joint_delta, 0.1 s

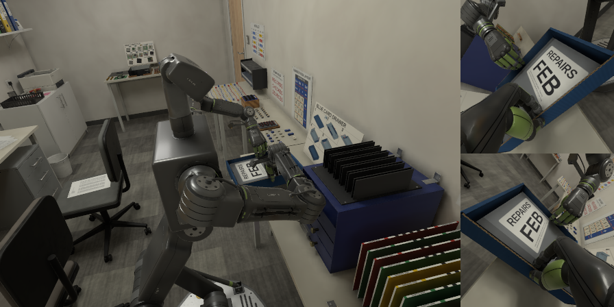R joints 66 -6 -87 86 60 -55 -4, 356 234 108, 14 1 -99, -5 100 0, 0, tips 16 39 124, 21 50 126, 5 51 124, -12 51 123, -28 49 109. L joints 79 89 -102 89 132 -65 -109, 352 456 103, 14 0 -99, -3 100 -1, 0, tips 15 -37 123, 21 -49 124, 4 -49 124, -13 -49 122, -27 -49 110. Torso joints 447. Base. Camera 59 -716 834, 11 86 -50, 98 -18 -10

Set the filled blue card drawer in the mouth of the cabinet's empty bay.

R502501501506497497508500t505538479i498478489m500492496r502491496l500500500 L502505502508496500506500t504468484i498516491m500507496r501505497l500500500 B500500500
